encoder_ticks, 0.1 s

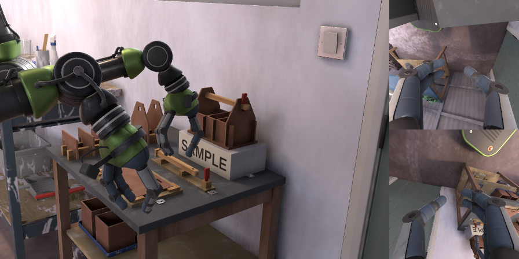R joints -7 -30 135 -30 -74 -112, 352 -224 203, 21 15 -97, -57 82 0, 28, tips 0 -23 145, 12 22 147, -12 22 147. L joints -17 8 99 5 -74 -152, 524 25 193, -16 -34 -93, 98 4 -19, 37, tips 0 28 145, 12 -27 146, -12 -27 146. Torso joints 791. Base. Camera 185 -881 553, 37 88 -30, 93 -38 3
1969,1703,3582,1712,1209,772,28,0,-23,145,12,22,147,-12,22,147,1859,2138,3179,2104,1210,315,37,0,28,145,12,-27,146,-12,-27,146,791,0,0,2048

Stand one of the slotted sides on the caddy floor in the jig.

1969,1705,3581,1711,1205,767,28,0,-23,146,12,22,147,-12,22,147,1852,2123,3190,2108,1225,255,37,0,28,145,12,-27,146,-12,-27,146,791,0,0,2048
